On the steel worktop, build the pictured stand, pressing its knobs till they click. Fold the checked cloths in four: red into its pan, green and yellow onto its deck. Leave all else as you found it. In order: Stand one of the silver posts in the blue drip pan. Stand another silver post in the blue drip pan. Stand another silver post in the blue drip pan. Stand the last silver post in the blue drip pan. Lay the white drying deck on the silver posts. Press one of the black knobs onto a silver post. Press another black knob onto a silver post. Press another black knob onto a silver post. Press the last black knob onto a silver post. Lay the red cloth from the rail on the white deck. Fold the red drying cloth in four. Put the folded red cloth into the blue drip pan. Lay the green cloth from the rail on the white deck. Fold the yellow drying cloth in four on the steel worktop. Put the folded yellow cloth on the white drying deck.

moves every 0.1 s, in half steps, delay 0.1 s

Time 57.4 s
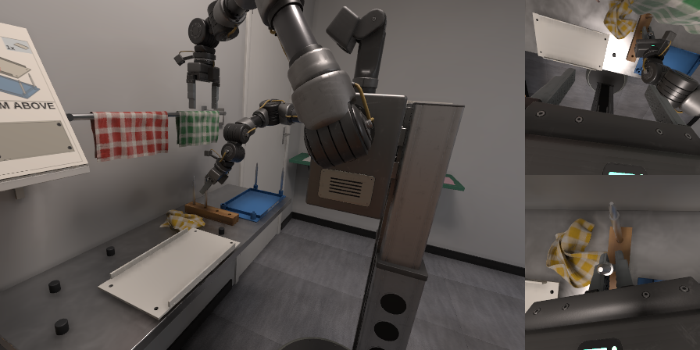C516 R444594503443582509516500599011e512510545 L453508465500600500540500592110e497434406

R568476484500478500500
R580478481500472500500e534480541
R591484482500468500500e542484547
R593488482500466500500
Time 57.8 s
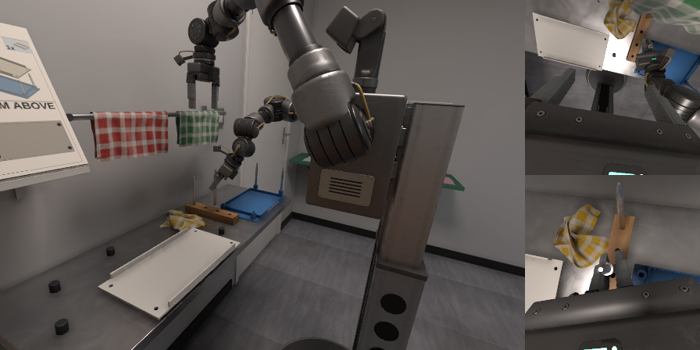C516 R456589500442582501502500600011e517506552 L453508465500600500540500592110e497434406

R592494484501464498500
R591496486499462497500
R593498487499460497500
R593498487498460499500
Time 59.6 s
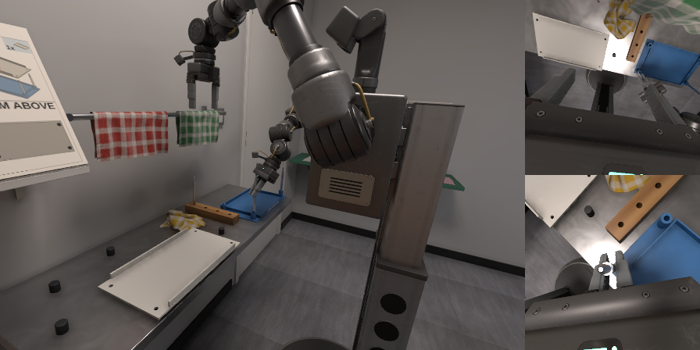C516 R496592494451582470449501586011e545516573 L453508466500600500540500592110e497434406

R500508500
R500510500
R500510500
R501512498
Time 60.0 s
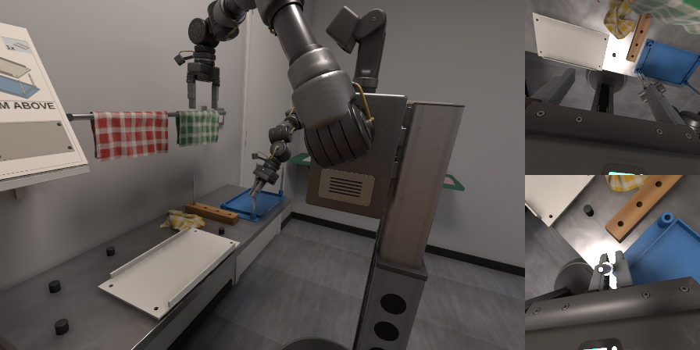C516 R496593494451582470449500586011e545517574 L453508465500600500540500592110e497434406

R501512498
R501512498
R500510500
R500510500
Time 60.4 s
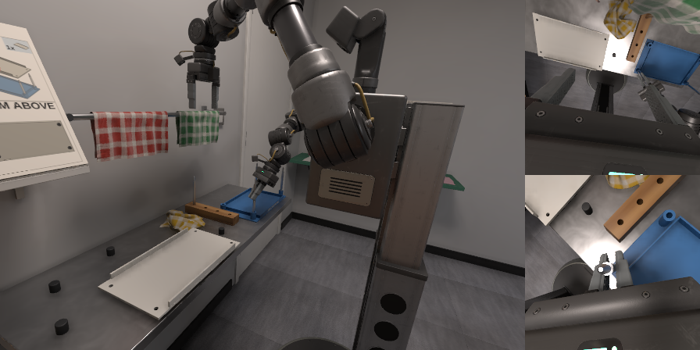C516 R496596494451582471449500586011e545520573 L453508466500600500540500592110e497434406

R500510500
R501512498
R501512498
R501512498
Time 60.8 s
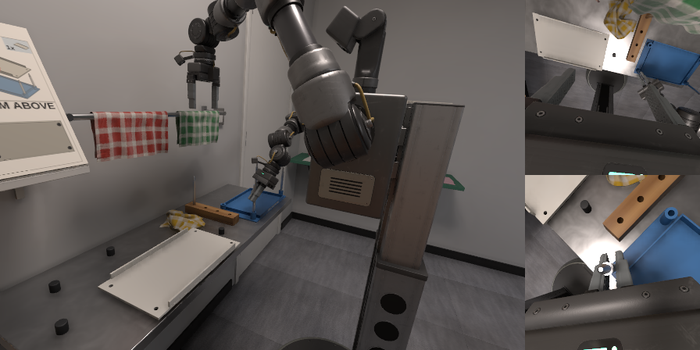C516 R496598494451582471449500586011e546522574 L453508466500600500540500592110e497434406

R500510500
R500510500
R500510500
R503510499
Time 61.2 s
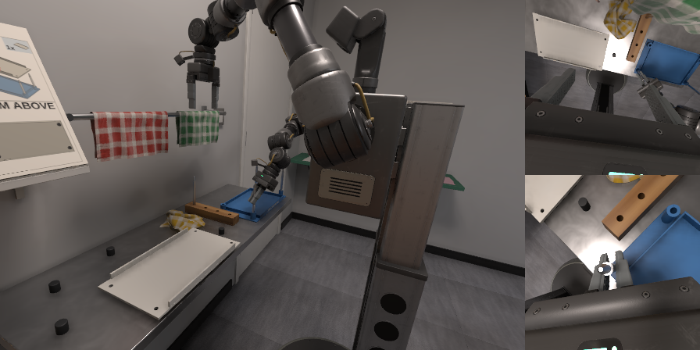C516 R496600494451582471449500586011e546524574 L453508466500600500540500592110e497434406

R503514499
R502518501
R500500500
hold
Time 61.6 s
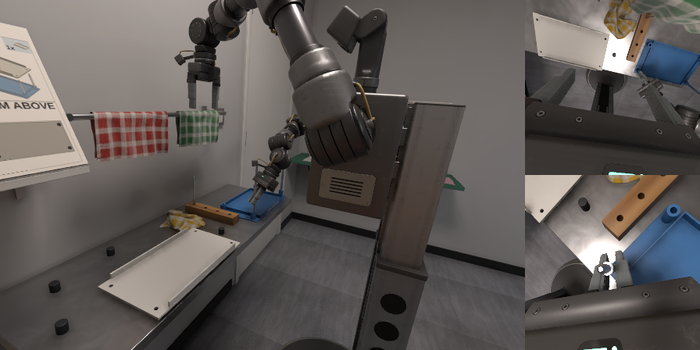C516 R496600494450581471449500586011e547525574 L454508465500600500540500592110e497434406

hold
hold
hold
hold
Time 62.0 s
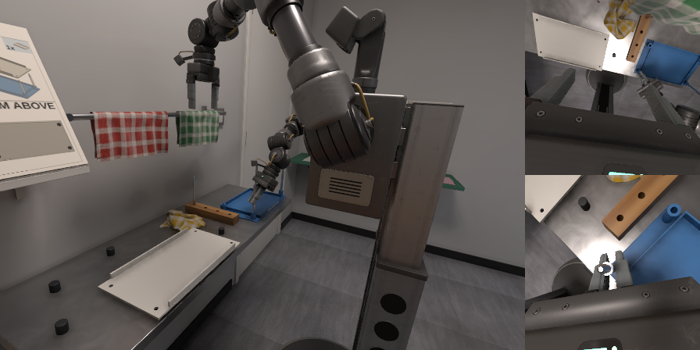C516 R496600494451582470449501586011e547524574 L453508466500600500540500592110e497434406

R500500500500500500524
hold
hold
hold
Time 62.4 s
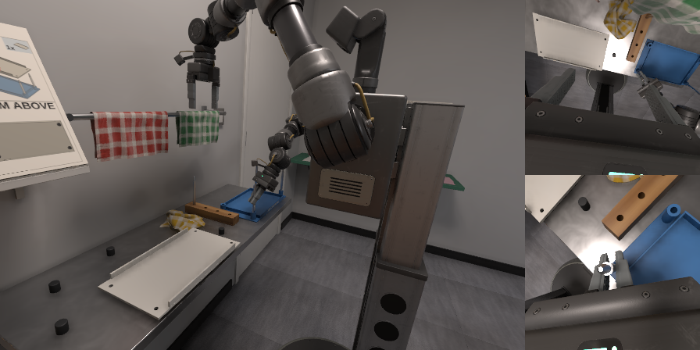C516 R496600494451582471449500586015e547525574 L453508466500600500540500592110e497434406

hold
hold
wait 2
R500488500502500496500
R502472501503500495500
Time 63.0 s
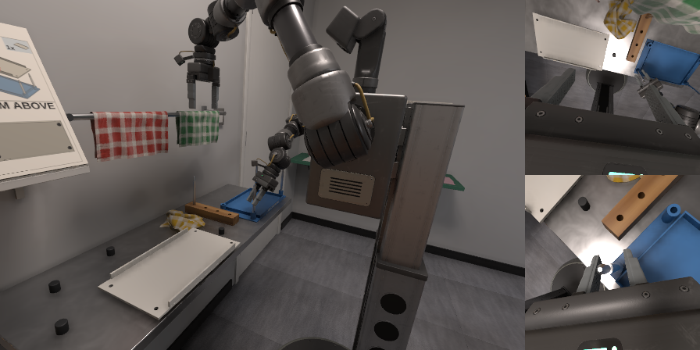C516 R496600494451582471449500586035e547525574 L453508466500600500540500592110e497434406

R501446498506498492500
R503428499509500486500
R499414502510504485500
R493416505509508486500e461374461
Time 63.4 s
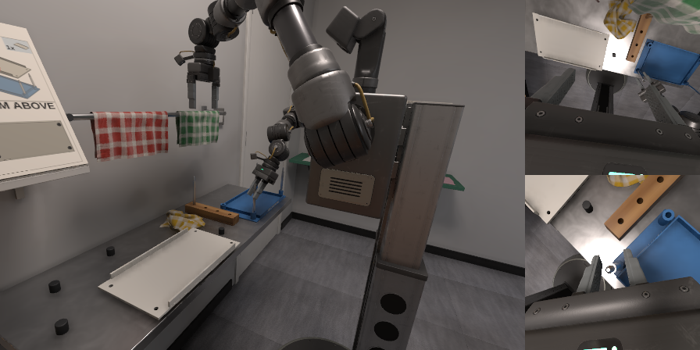C516 R496591494455585473449500586035e540512571 L453508466500600500540500592110e497434406

R472430511505514494500e480406473
R451450519500518504500e497448488
R425474526495520515500
R405490532491522523500
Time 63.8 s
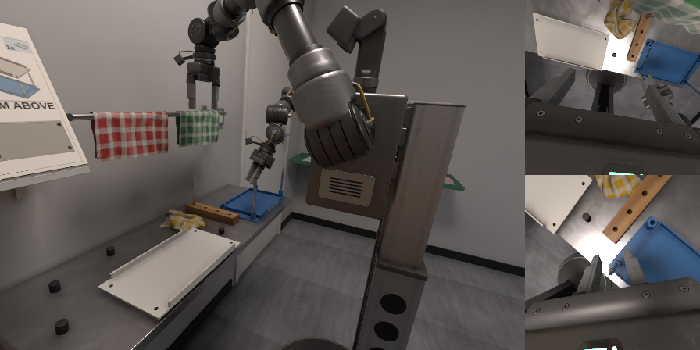C516 R491577496457588479456500590035e536494566 L453508465500600500540500592110e497434406

R397504535490524526500
R398512533490524526500
R402520528493522523500
R406528524496518518500e483552494
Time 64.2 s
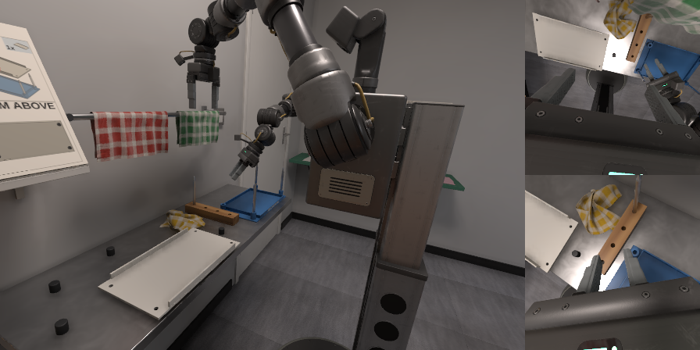C516 R472577502441579482471500596035e538502569 L453508466500600500540500592110e497434406

R408534520497518516500e476548486
R410540521497518516500
R416542517498516514500
R424540515499512511500
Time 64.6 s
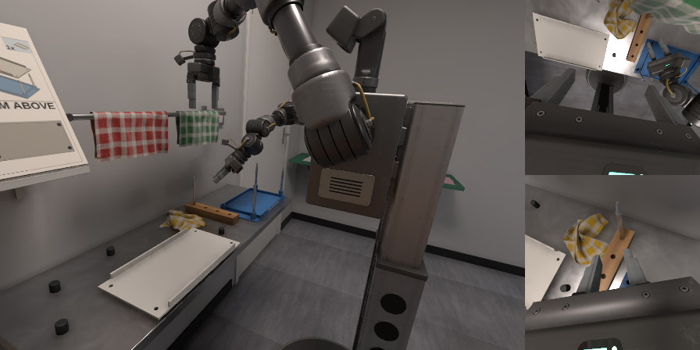C516 R454583507431571488483500599035e533512567 L453508465500600500540500592110e497434406

R437540505500508509500
R446540501
R452542495
R453540495
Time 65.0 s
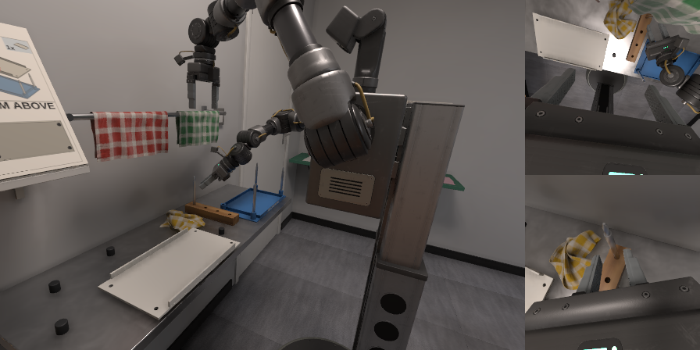C516 R441591509426567492489500599035e528522562 L453508466500600500540500592110e497434406

R459542494
R461536497
R470528497
R479518497
